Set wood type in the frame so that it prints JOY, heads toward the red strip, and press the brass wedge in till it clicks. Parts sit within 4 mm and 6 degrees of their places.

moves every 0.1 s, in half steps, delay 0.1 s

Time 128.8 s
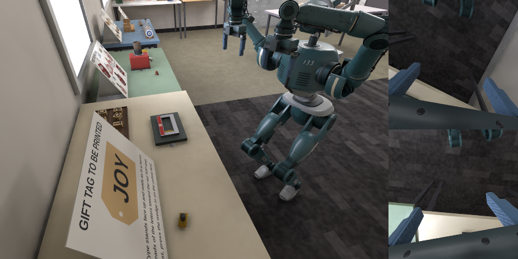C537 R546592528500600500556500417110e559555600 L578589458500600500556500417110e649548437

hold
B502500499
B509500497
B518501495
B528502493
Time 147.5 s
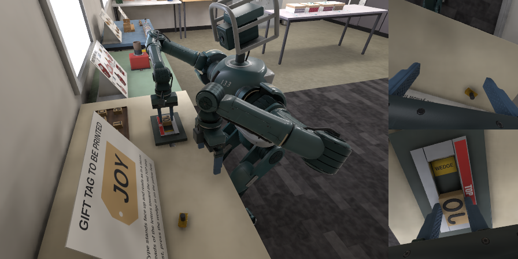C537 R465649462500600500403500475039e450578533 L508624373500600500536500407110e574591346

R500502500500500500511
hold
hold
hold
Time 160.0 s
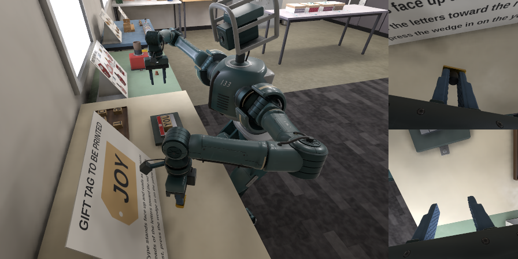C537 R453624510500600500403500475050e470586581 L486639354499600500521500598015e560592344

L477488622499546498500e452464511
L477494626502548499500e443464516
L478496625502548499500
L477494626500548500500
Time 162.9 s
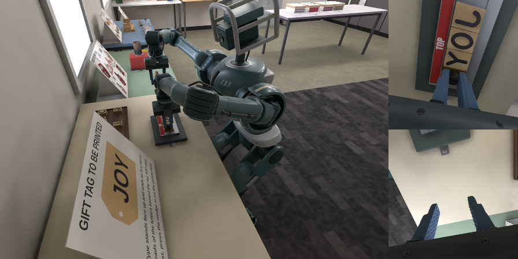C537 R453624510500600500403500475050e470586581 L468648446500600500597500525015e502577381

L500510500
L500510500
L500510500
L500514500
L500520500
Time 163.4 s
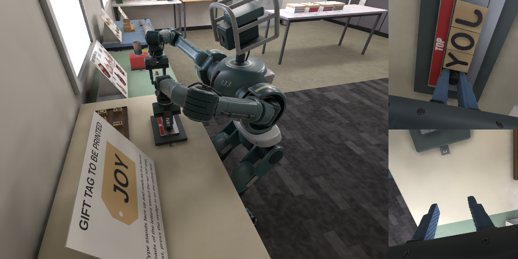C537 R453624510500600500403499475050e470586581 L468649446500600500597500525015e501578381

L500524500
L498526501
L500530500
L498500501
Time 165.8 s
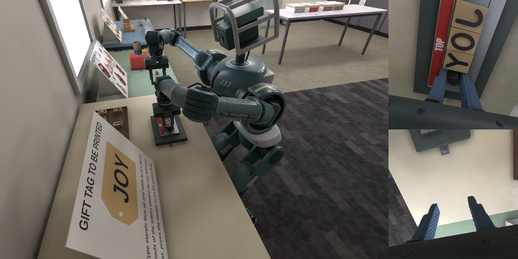C537 R453624510500600500403500475050e470586581 L468648446500600500597500525023e502578381

L507442487
L511424478
L520414465
L529416452e555468463
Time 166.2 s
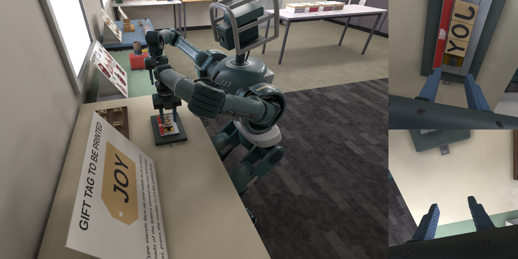C537 R453624510500600500403500475050e470586581 L471632441500600500597500525040e508572376

L533426445e559472461
L531438446
L523456457
L515474472
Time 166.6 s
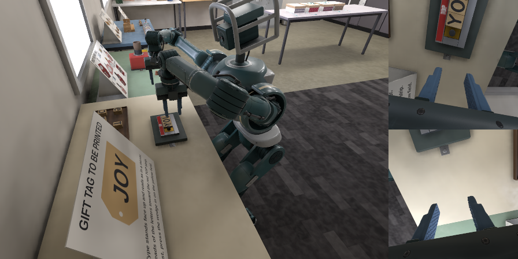C537 R453624510500600500403500475050e470586581 L477619430500600500597500525040e520568368

L507488487
hold
hold
hold
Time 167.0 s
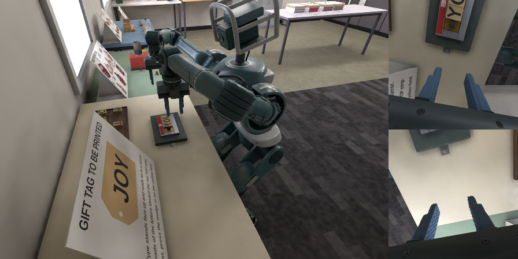C537 R453624510500600500403500475050e470586581 L478617428500600500597500525040e521568367

hold
hold
hold
hold
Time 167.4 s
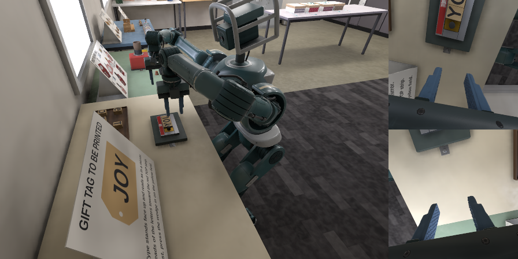C537 R453624510500600500403500475050e470586581 L478617428500600500597500526040e521568367

hold
hold
hold
hold
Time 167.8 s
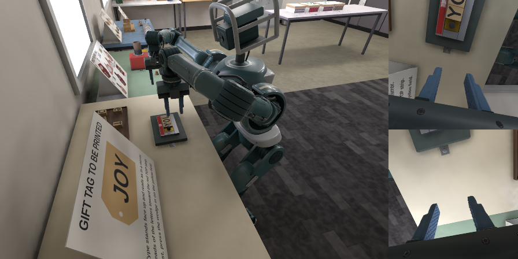C537 R453624510500600500403500475050e470586581 L478617428500600500597500526040e521568367

done
